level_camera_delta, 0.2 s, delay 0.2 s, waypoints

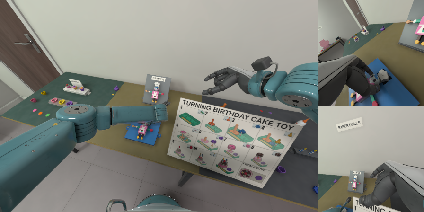R 171 255 330, -72 64 26, 34 0 94, 41, tips 15 8 124, 15 85 126, 6 43 74. L -82 571 379, 6 98 16, 95 0 -31, 19, tips 15 -23 124, 15 -69 126, 7 -44 65. Base. Head 0 48. Camera 604, 0 74 67, 100 0 0

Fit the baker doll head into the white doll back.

R500500500500500500500t500499500i499500500m500500500 L500503500500500500485t500493499i500506499m500500500 B500500500 E500500
